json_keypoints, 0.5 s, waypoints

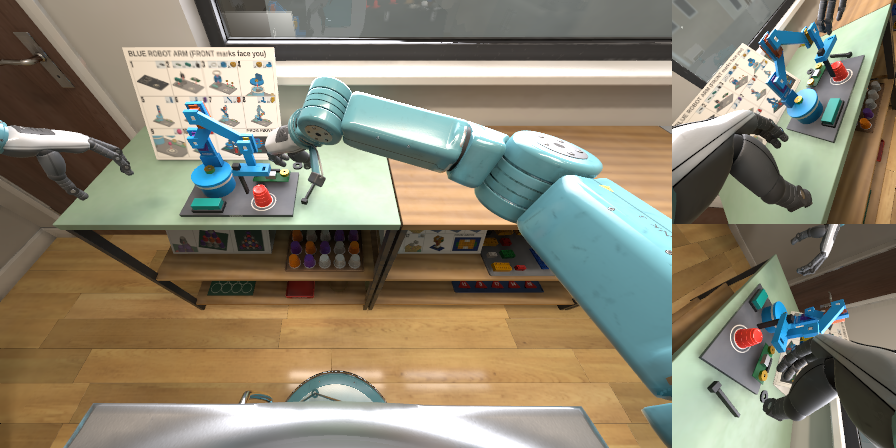R 604 98 934, 47 -11 -87, 29 96 4, 41, tips 15 20 125, 24 77 126, 6 74 126. L 532 499 943, 1 0 -100, -87 50 0, 75, tips 15 -2 124, 24 -92 126, 6 -91 126. Base. Camera 175 0 1273, 59 0 -80, 1 -100 0
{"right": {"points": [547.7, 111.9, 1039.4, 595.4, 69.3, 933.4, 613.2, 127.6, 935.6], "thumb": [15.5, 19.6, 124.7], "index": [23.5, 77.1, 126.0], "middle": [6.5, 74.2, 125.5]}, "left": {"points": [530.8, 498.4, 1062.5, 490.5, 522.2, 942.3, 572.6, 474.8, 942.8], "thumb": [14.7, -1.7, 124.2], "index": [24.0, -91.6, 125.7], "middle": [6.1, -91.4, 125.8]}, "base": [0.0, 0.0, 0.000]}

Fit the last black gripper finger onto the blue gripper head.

{"right": {"points": [608.6, 88.4, 961.9, 632.7, 61.1, 846.1, 643.9, 96.3, 846.0], "thumb": [15.4, 30.3, 123.8], "index": [23.6, 61.5, 125.1], "middle": [6.5, 62.6, 124.7]}, "left": {"points": [531.0, 498.5, 1061.9, 490.6, 522.3, 941.7, 572.7, 474.9, 942.1], "thumb": [14.8, -2.2, 124.2], "index": [24.0, -91.8, 125.7], "middle": [6.1, -91.2, 125.8]}}
